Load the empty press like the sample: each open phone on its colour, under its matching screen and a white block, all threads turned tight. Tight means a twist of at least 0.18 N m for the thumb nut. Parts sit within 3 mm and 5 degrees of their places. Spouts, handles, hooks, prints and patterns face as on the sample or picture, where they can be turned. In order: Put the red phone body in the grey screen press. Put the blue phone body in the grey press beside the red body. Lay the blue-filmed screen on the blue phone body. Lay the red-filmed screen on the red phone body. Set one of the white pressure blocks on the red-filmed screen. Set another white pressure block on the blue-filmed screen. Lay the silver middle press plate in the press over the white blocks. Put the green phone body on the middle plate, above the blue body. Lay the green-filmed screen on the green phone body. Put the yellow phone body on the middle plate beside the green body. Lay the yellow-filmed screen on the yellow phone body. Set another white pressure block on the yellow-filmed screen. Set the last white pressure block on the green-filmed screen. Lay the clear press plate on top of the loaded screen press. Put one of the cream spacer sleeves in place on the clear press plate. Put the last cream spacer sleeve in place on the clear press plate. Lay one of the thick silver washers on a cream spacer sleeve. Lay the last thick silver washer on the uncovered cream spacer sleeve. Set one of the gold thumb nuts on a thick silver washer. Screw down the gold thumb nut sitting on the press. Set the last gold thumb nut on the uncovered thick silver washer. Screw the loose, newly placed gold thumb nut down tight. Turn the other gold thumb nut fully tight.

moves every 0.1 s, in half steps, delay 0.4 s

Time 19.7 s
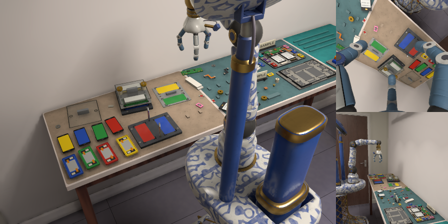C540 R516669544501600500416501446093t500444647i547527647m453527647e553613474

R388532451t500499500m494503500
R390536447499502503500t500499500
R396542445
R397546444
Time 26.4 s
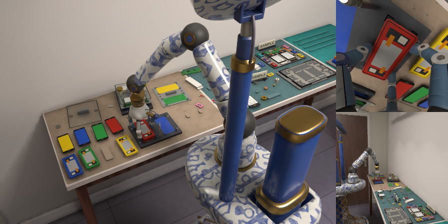C540 R463754523501600500411501455073t500453647i538521647m463521646e520635510

hold
Rt500506499i495496499m505496499
R500498500t500499500i500499500m500499500
Ri501500500m499500500
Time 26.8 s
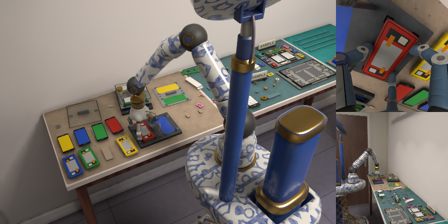C540 R463755523501600500411501455074t500453647i537523646m462522646e519636511

R500496500t500498500i501500500m499501500
R500490500t500498500i502501500m498501500
R499480498t500498500i502501500m498501500
R489456488502500499500t500492500i509505500m492505500
R473438471501498497500t500488500i513507500m487507500
R450438445502498495500t500484500i517509500m484509500
R429448422502498492500t500483500i517509500m483509500
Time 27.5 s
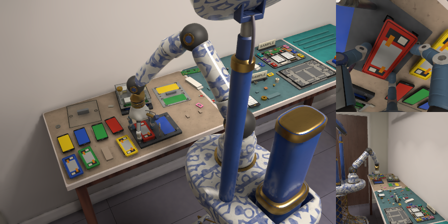C540 R463753523501600500410501455078t500450647i539524646m461523646e520634510

R415464409504496491500t500482500i517509500m483510500
R413478406504496491500t500487500i516508500m484509500
R412488402504498491500t500492500
R412496402505498493500t500494499i505503500
